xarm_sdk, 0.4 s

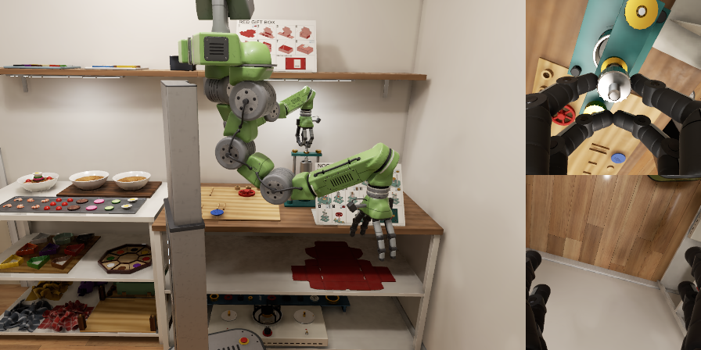R 379 -423 1014, 0 0 -100, 0 100 0, 126, tips 18 -74 147, 18 74 147, -18 74 147, -18 -74 147. L 565 470 1102, -1 0 -100, 6 -100 0, 27, tips 19 21 147, 18 -21 147, -18 -7 141, -18 7 141. Base. Camera -233 -1229 1522, 31 90 -30, 95 -32 1
right.set_servo_cartesian([378.6, -422.8, 1014.1, 179.9, -0.1, 180.0])
right.set_gripper_position(850)
right.move_thumb(18.4, -73.8, 146.7)
right.move_index(18.4, 73.7, 146.7)
right.move_middle(-18.4, 73.7, 146.7)
right.move_ring(-18.4, -73.7, 146.7)
left.set_servo_cartesian([564.6, 469.8, 1102.4, -179.8, 0.6, 3.6])
left.set_gripper_position(179)
left.move_thumb(18.8, 21.5, 146.7)
left.move_index(18.4, -21.0, 146.5)
left.move_middle(-18.4, -6.5, 141.3)
left.move_ring(-18.4, 6.8, 141.3)
base.move(0.0, 0.0, 0.0)

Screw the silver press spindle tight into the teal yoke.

right.set_servo_cartesian([378.5, -422.6, 1014.3, 179.9, -0.1, 180.0])
left.set_servo_cartesian([569.9, 458.5, 1102.9, -179.5, 0.2, 45.7])
left.set_gripper_position(253)
left.move_thumb(18.7, 27.5, 145.8)
left.move_index(18.4, -27.8, 146.5)
left.move_middle(-18.4, -18.0, 143.3)
left.move_ring(-18.4, 18.3, 143.3)
base.move(0.1, -0.1, 0.0)
